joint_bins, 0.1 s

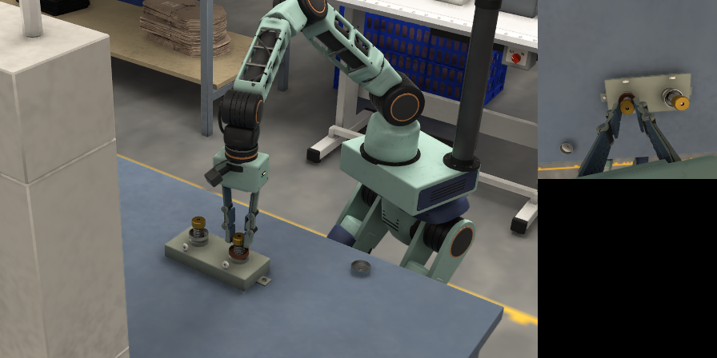R joints 21 43 54 85 -36 70 -173, 564 127 92, 1 0 -100, 52 -86 0, 27. Torso joints 322. Base. Camera 1388 1325 1068, -52 -69 -50, -81 58 3

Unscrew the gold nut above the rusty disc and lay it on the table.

128 128 128 128 128 128 128 33 128 128 128 128
